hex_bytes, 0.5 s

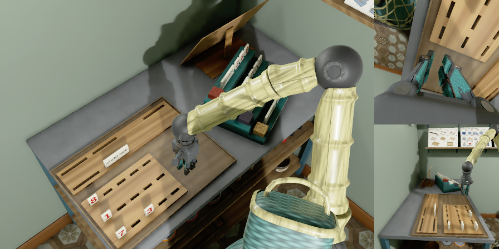R -8 1210 734, 1 100 0, -73 0 69, 22. Base. Camera 1337, 0 80 60, 100 0 0

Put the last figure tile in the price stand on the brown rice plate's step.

C6181B8BB7F4809883CD4800800800
